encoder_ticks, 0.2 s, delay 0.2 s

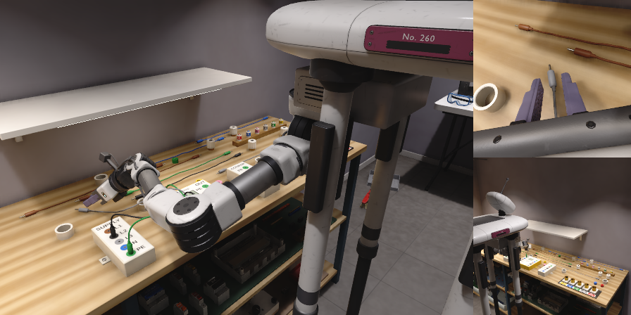R joints -90 76 99 108 157 58 -70, 771 368 48, 67 47 -58, 57 -82 -1, 27. Torso joints 676. Base. Camera -164 662 611, 64 -63 -43, -70 -71 0
1019,2912,3177,3272,3832,2711,1249,27,676,0,0,2048

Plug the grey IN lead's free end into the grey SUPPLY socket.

1048,2894,3182,3202,3847,2679,1242,20,676,0,0,2048
